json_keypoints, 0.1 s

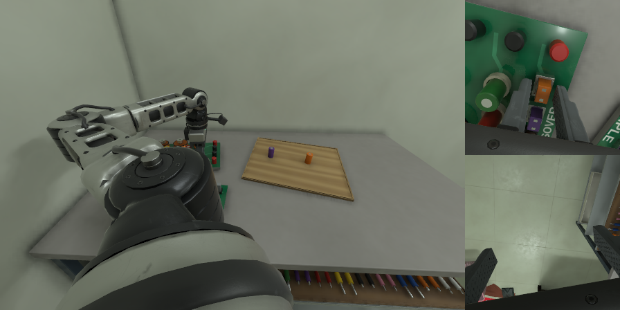R 353 -196 374, 0 0 -100, 0 100 0, 110. L 129 639 40, 0 1 -100, -25 -97 -1, 26. Base. Head 72 33. Camera 68 85 407, 26 79 -55, 95 -31 0
{"right": {"points": [352.6, -196.1, 494.4, 352.6, -261.0, 374.4, 352.6, -131.0, 374.4]}, "left": {"points": [128.8, 637.7, 159.5, 123.1, 616.5, 39.3, 134.8, 660.9, 39.7]}, "base": [0.0, 0.0, 0.000], "head": [1.256, 0.582]}

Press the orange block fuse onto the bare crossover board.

{"right": {"points": [352.6, -196.2, 494.2, 352.6, -261.1, 374.1, 352.6, -131.1, 374.2]}, "left": {"points": [128.8, 637.7, 179.5, 123.1, 616.5, 59.3, 134.8, 660.9, 59.7]}}
